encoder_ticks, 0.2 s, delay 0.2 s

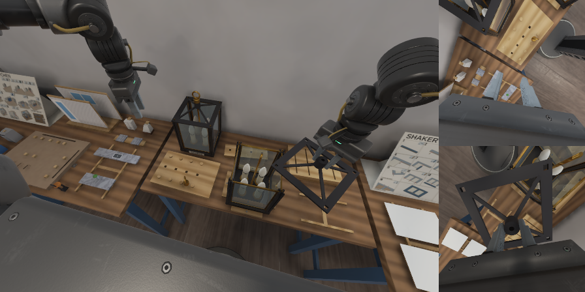R joints 116 31 -115 119 -70 14 32, 464 -220 348, 0 0 -100, 60 80 0, 30. L joints 128 49 -127 106 -77 21 -109, 491 401 394, 0 0 -100, -94 -34 0, 38. Torso joints 929. Base. Head 14 52. Camera 123 18 768, 60 15 -79, 25 -97 0
3368,2402,741,3404,1252,2210,2416,30,3500,2609,607,3255,1169,2286,813,38,929,0,0,2048,2210,2639

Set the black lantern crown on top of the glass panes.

3386,2205,794,3299,1271,2287,2207,19,3500,2611,606,3257,1170,2284,814,38,931,0,0,2048,2210,2639
